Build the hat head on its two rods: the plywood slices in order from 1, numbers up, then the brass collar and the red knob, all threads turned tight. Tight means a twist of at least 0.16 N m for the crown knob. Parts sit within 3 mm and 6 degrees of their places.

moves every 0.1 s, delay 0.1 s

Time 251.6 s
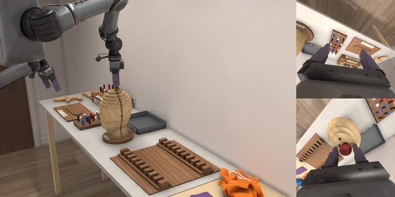C518 R455632726500600500490500600046e464519665 L363643758525594524430500571094e298619679

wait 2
R499500500500500500460
R500500500500500500460
R500500500500500500460
hold
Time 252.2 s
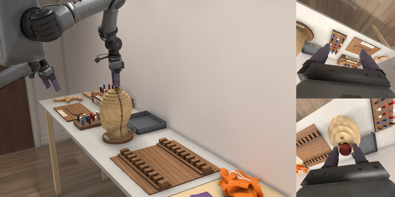C518 R455632726500600500473500596046e463517666 L363643758525594524430500571094e298619679

hold
R500500500500500500465
hold
hold
R500500500500512500500
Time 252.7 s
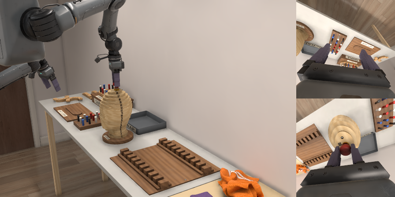C518 R455632725500600499473501596034e463517666 L363643758525594524430500571094e298619679

R500500501500534500500
R500500501500549500500
R500500501500553500500
R500500501500554500500
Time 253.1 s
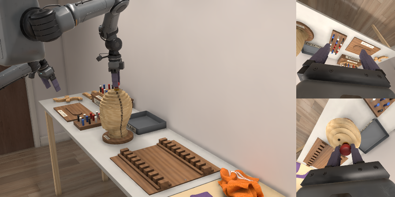C518 R455632725500600499526501597034e465521664 L363643758525594524430500572094e298619679

R500500501500554500500
R500500501500553500500
R500500501500553500500
R500500501500554500500
